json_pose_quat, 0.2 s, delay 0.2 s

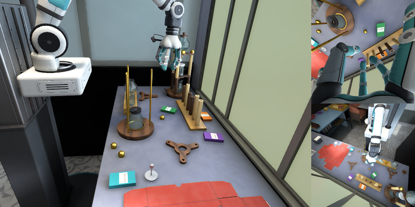R 548 90 313, -5 -2 -100, 99 -10 -5, 35, tips 0 -26 146, 112 -36 129, 15 20 147, -15 21 147, -111 -36 130. Base. Camera 298 -767 531, 20 88 -43, 98 -20 4
{"arm": {"position": [0.548, 0.090, 0.313], "rotation": [0.010, -0.741, -0.671, 0.027], "gripper": 0.035, "thumb": [0.000, -0.026, 0.146], "index": [0.112, -0.036, 0.129], "middle": [0.015, 0.020, 0.147], "ring": [-0.015, 0.021, 0.147], "little": [-0.111, -0.036, 0.130]}, "base": [0.000, 0.000, 0.000]}

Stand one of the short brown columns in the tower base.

{"arm": {"position": [0.648, 0.134, 0.273], "rotation": [0.003, -0.740, -0.672, 0.012], "thumb": [0.000, -0.027, 0.147], "index": [0.113, -0.036, 0.129], "ring": [-0.015, 0.021, 0.146], "little": [-0.112, -0.037, 0.129]}}
